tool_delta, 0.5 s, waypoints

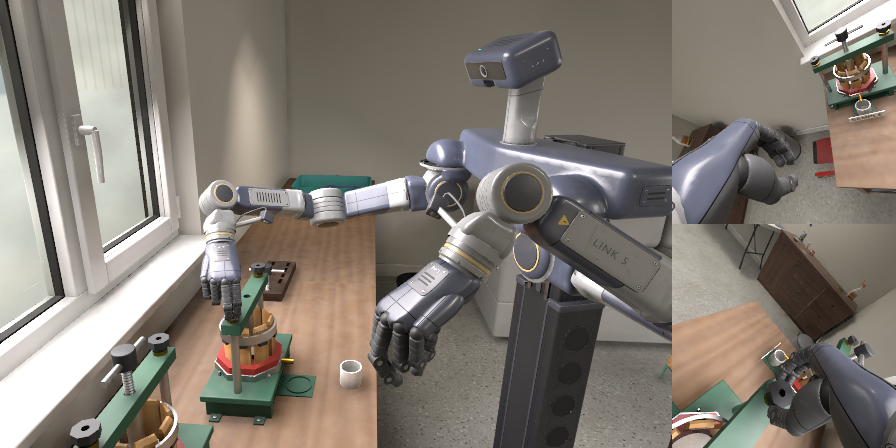R -211 465 846, 0 100 -1, 24 0 -97, 32, tips 15 22 124, 23 69 125, 6 69 125, -10 40 66, -22 39 60. L 86 332 464, 0 100 0, 93 0 37, 16, tips 15 -31 125, 24 -63 125, 6 -63 125, -10 -41 66, -21 -39 60. Base. Camera 735, 0 31 95, 100 -1 0

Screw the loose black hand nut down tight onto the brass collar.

R499499500501501542482t503533489i498483495m499482494r500500495l502500495 L500500500500500500499t500499500i500500500m500500500r500500500l500500500 B500500500
